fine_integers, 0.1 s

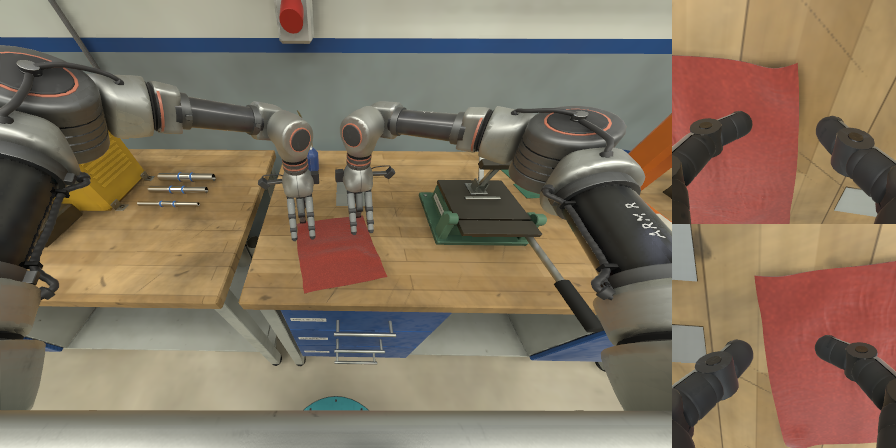R 609 -55 64, 0 0 -100, -99 -14 0, 38, tips 0 -29 145, 23 101 130, 0 27 146, -23 102 129. L 589 97 63, 0 0 -100, 99 13 0, 39, tips 0 29 145, 23 -103 129, 0 -28 146, -23 -103 129. Base. Head 0 48. Camera 127 0 522, 67 0 -74, 0 -100 0
60877,-5546,6384,-23678,20619,-57,3824,0,-2881,14501,2303,10130,13040,0,2714,14643,-2303,10229,12930,58862,9674,6299,-20675,-23603,-42,3935,0,2948,14472,2303,-10252,12914,0,-2758,14640,-2303,-10273,12869,0,0,0,5,8389

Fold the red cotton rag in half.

60946,-5790,5621,-23757,20515,-74,3891,0,-2927,14510,2303,10350,12825,0,2752,14650,-2303,10313,12859,58726,9573,5592,-20572,-23703,-52,3960,0,2962,14467,2303,-10230,12949,0,-2679,14627,-2303,-10203,12934,-8,-20,2,-9,8387
